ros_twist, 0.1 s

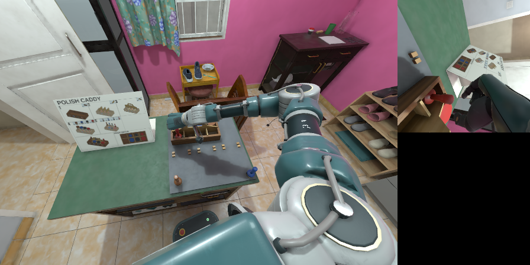R 575 -81 140, 62 -8 -78, 12 99 0, 20, tips 15 23 124, 15 71 126, 7 43 74, -10 40 66, -22 39 60. Base. Head -22 55. Camera 119 -32 701, 53 -21 -82, -38 -93 0

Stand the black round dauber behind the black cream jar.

twist: {linear: {x: 0.207, y: -0.011, z: 0.000}, angular: {x: -0.03, y: -0.07, z: -0.09}}
gripper: {position: 0.020}
thumb: {thumb_x: 0.000, thumb_y: 0.000, thumb_z: 0.000}
index: {index_x: 0.000, index_y: 0.000, index_z: 0.000}
middle: {middle_x: 0.000, middle_y: 0.000, middle_z: 0.000}
ring: {ring_x: 0.000, ring_y: 0.000, ring_z: 0.000}
little: {little_x: 0.000, little_y: 0.000, little_z: 0.000}
cmd_vel: {linear: {x: 0.000, y: 0.000}, angular: {z: 0.00}}
head: {pan: 0.00, tilt: 0.00}
